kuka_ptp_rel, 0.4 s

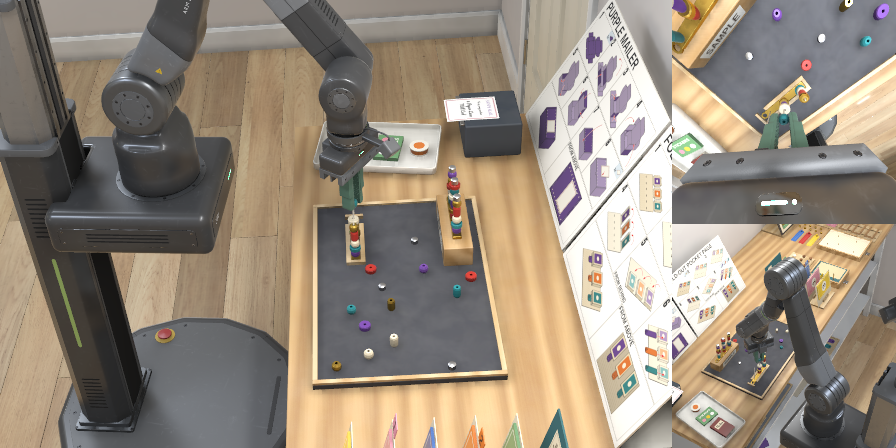R joints 5 34 110 0 36 24, 423 -98 110, 0 0 -100, -50 -87 0, 14. Torso joints 488. Camera 597 -1517 1244, -11 76 -64, 99 9 -6

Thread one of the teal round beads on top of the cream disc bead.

PTP_REL {A1 0.00, A2 3.50, A3 0.59, A4 0.03, A5 -4.10, A6 -0.04}
GRIP(0.0)
